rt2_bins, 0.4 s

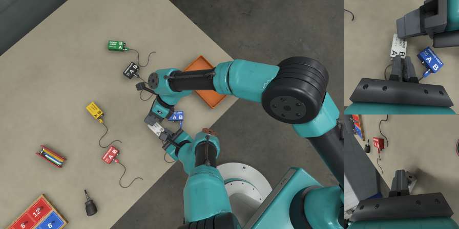R 679 5 839, 3 78 -63, 35 -60 -72, 0. L 599 1 827, 76 -3 -65, -4 -100 0, 9. Camera 538 47 1715, 11 -13 -99, -75 -67 1

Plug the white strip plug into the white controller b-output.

0 127 128 128 128 128 128 255 135 128 128 128 128 128 255
